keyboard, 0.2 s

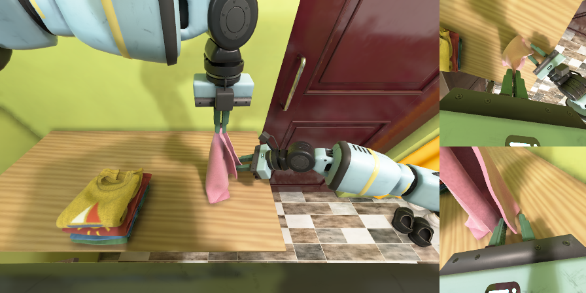R 62 441 311, -80 55 26, 31 0 95, 28. L 2 238 279, -4 100 0, 100 4 9, 4. Base. Head 0 48. Camera 496, 0 74 67, 100 0 0

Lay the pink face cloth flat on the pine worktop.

L> x1
